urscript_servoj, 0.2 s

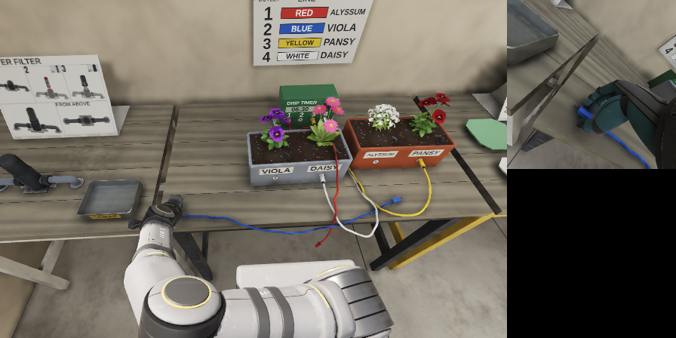R joints -101 61 -50 100 16 20 71, 368 385 857, 3 12 -99, 99 -14 1, 25, tips 13 20 104, 20 57 105, 5 58 105. Torso joints 595. Base. Head -3 53. Camera 13 157 1558, 60 -3 -80, -5 -100 0
servoj([-1.7706, 1.0567, -0.8729, 1.7492, 0.2768, 0.3404, 1.2449])
rq_move(176)
set_thumb([0.013, 0.020, 0.104])
set_index([0.020, 0.057, 0.105])
set_middle([0.005, 0.058, 0.105])
set_torso([0.595])
set_base([0.000, 0.000, 0.0000])
set_head([-0.0497, 0.9317])

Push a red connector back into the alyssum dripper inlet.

servoj([-1.7645, 1.0677, -0.8644, 1.7443, 0.2812, 0.3314, 1.2482])
rq_move(174)
set_thumb([0.013, 0.020, 0.105])
set_index([0.020, 0.058, 0.105])
